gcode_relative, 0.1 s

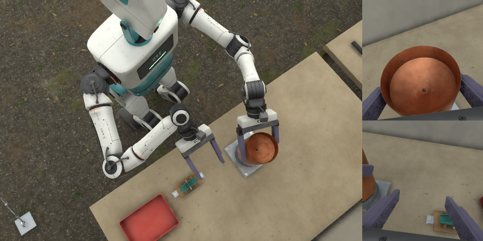R 576 -188 971, 76 -21 -62, -26 -96 0, 96. L 686 -28 988, 64 -45 -62, -58 -82 0, 115. Base. Camera 522 -301 1927, -15 19 -97, 76 65 0

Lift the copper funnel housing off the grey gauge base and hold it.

T2 G91 G1 X-0.5 Y-0.4 Z14.4 A0.0 B0.0 C0.0 S102.0
